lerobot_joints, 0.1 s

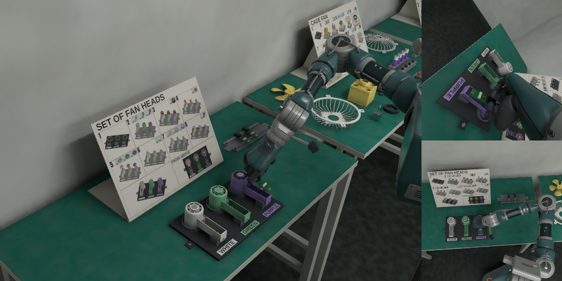R joints 95 36 -109 117 62 -46 19, 478 22 88, 21 -16 -97, 35 94 -8, 3, tips 18 33 106, 19 58 108, 6 45 64, -10 42 58, -22 41 52. Torso joints 657. Base. Camera 242 1186 1035, 26 -78 -57, -93 -36 7
{"j1.pos": 95.3, "j2.pos": 35.9, "j3.pos": -108.7, "j4.pos": 117.4, "j5.pos": 61.6, "j6.pos": -46.2, "j7.pos": 19.1, "grip.pos": 3, "thumb_x.pos": 17.7, "thumb_y.pos": 33.5, "thumb_z.pos": 106.1, "index_x.pos": 18.7, "index_y.pos": 58.4, "index_z.pos": 108.1, "middle_x.pos": 6.4, "middle_y.pos": 44.6, "middle_z.pos": 64.5, "ring_x.pos": -10.4, "ring_y.pos": 41.7, "ring_z.pos": 57.6, "little_x.pos": -21.8, "little_y.pos": 41.3, "little_z.pos": 51.9, "t1.pos": 657.3, "forward.pos": 0.0, "left.pos": 0.0, "turn_left.pos": 0.0}

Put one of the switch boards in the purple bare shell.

{"j1.pos": 94.2, "j2.pos": 35.8, "j3.pos": -108.8, "j4.pos": 117.2, "j5.pos": 60.1, "j6.pos": -45.9, "j7.pos": 19.7, "grip.pos": 0, "thumb_x.pos": 17.5, "thumb_y.pos": 35.7, "thumb_z.pos": 104.2, "index_x.pos": 19.3, "index_y.pos": 54.7, "index_z.pos": 106.4, "middle_x.pos": 6.5, "middle_y.pos": 44.7, "middle_z.pos": 64.5, "ring_x.pos": -10.5, "ring_y.pos": 41.9, "ring_z.pos": 57.5, "little_x.pos": -21.2, "little_y.pos": 40.5, "little_z.pos": 52.4, "t1.pos": 657.3, "forward.pos": 0.0, "left.pos": -0.1, "turn_left.pos": 0.0}
